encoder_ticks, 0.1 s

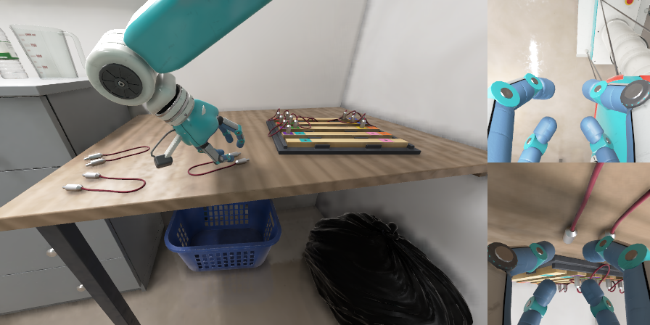R joints 103 7 -107 69 83 -96 100, 510 -77 53, 31 -64 -71, 85 -14 50, 35, tips 0 -24 124, 24 0 123, 0 24 123, -24 0 123. L joints 150 92 -112 134 -39 93 18, 232 280 309, -17 0 -99, 70 -71 -12, 34, tips 0 24 123, 24 0 123, 0 -24 123, -24 0 123. Torso joints 368. Base. Head -14 29. Camera 166 -22 206, 85 -22 -48, -25 -97 0
3218,2128,827,2833,2992,959,3190,35,0,-24,124,24,0,123,0,24,123,-24,0,123,3754,3096,779,3577,1599,3108,2253,34,0,24,123,24,0,123,0,-24,123,-24,0,123,368,0,0,2048,1884,2372

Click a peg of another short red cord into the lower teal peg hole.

3194,2143,812,2829,2971,982,3183,35,0,-25,124,24,0,123,0,25,124,-24,0,123,3754,3096,779,3577,1599,3108,2253,35,0,24,123,24,0,124,0,-23,123,-24,0,124,368,0,0,2048,1884,2372
